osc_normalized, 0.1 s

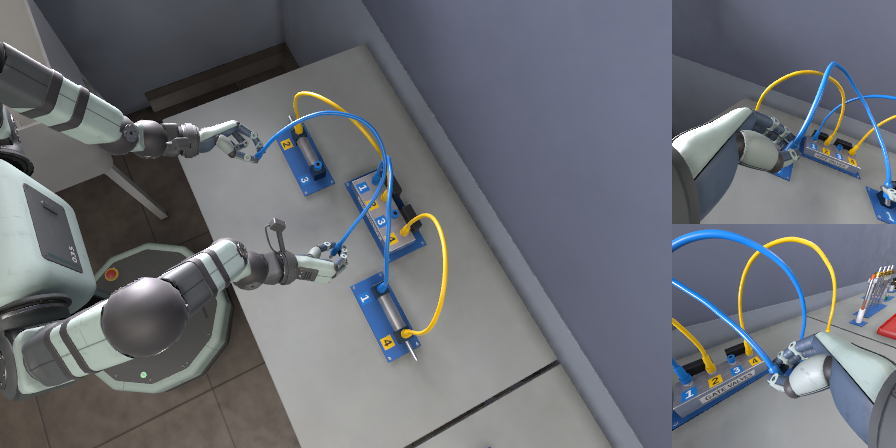R 588 -209 134, 68 39 -61, 53 -85 5, 8, tips 14 29 104, 19 50 105, 6 48 105, -8 36 47. L 510 19 213, 54 -72 -45, -79 -61 4, 8, tips 13 -30 104, 19 -51 105, 4 -50 105, -8 -36 47. Base. Camera 452 -400 1009, 17 26 -95, 91 -42 5

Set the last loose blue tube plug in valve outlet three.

[0.122, 0.057, -0.001, 0.047, -0.067, -0.080, 1.00, 0.000, 0.000, 0.000, 0.000, 0.000, 0.000, 0.000, 0.000, 0.000, 0.000, 0.000, 0.000, 0.098, -0.002, -0.060, -0.011, -0.034, 0.033, 1.00, 0.000, 0.000, 0.000, 0.000, 0.000, 0.000, 0.000, 0.000, 0.000, 0.000, 0.000, 0.000, 0.000, 0.000, 0.000]
